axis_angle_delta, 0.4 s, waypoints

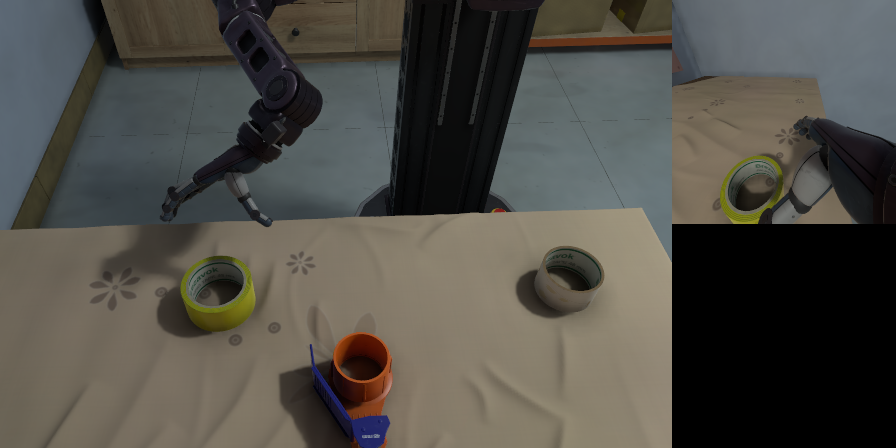R 515 -476 108, 65 -8 -76, -15 -99 -3, 81, tips 13 -31 89, 18 110 90, 3 110 91, -11 111 88, -26 105 70. Camera 1039 -330 696, -66 2 -75, 4 100 -1

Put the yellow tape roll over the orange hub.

position: 5.3 0.0 -7.0; rotation: 0.53 0.79 0.31 0.2; thumb: -0.1 0.0 0.0; index: 0.0 0.0 0.0; ring: 0.0 0.0 0.0; little: 0.0 0.0 0.0
